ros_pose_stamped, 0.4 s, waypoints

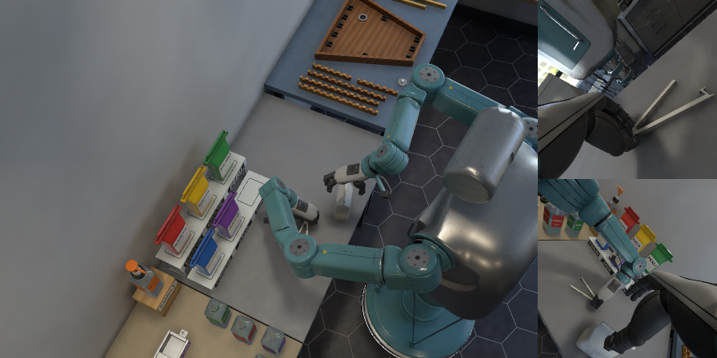R 370 123 251, 0 0 -100, 85 52 0, 77, tips 15 1 125, 21 93 126, 4 93 125. L 455 202 23, 4 -8 -100, 88 48 0, 8, tips 15 -34 124, 21 -63 125, 4 -51 125. Base. Camera 32 708 1641, 34 -30 -89, -74 -67 -6
right_pose: {position: {x: 0.3705, y: 0.1227, z: 0.2510}, orientation: {x: -0.490, y: -0.872, z: 0.001, w: 0.001}}
right_gripper: {position: 0.0774}
right_thumb: {thumb_x: 0.0149, thumb_y: 0.0008, thumb_z: 0.1246}
right_index: {index_x: 0.0213, index_y: 0.0932, index_z: 0.1258}
right_middle: {middle_x: 0.0045, middle_y: 0.0932, middle_z: 0.1253}
left_pose: {position: {x: 0.4553, y: 0.2024, z: 0.0229}, orientation: {x: 0.507, y: 0.861, z: -0.022, w: 0.037}}
left_gripper: {position: 0.0079}
left_thumb: {thumb_x: 0.0147, thumb_y: -0.0341, thumb_z: 0.1240}
left_index: {index_x: 0.0212, index_y: -0.0629, index_z: 0.1250}
left_middle: {middle_x: 0.0045, middle_y: -0.0511, middle_z: 0.1250}
base: {forward: 0.0000, left: 0.0000, turn_left: 0.000}

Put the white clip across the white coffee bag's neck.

right_pose: {position: {x: 0.3702, y: 0.1227, z: 0.2511}, orientation: {x: -0.490, y: -0.872, z: 0.001, w: 0.001}}
right_thumb: {thumb_x: 0.0150, thumb_y: 0.0004, thumb_z: 0.1245}
right_index: {index_x: 0.0213, index_y: 0.0935, index_z: 0.1258}
right_middle: {middle_x: 0.0045, middle_y: 0.0934, middle_z: 0.1253}
left_pose: {position: {x: 0.4688, y: 0.2002, z: 0.0828}, orientation: {x: 0.508, y: 0.861, z: -0.022, w: 0.037}}
left_gripper: {position: 0.0000}
left_thumb: {thumb_x: 0.0167, thumb_y: -0.0501, thumb_z: 0.1190}
left_index: {index_x: 0.0202, index_y: -0.0517, index_z: 0.1219}
left_middle: {middle_x: 0.0045, middle_y: -0.0491, middle_z: 0.1230}
base: {forward: 0.0000, left: -0.0001, turn_left: 0.000}
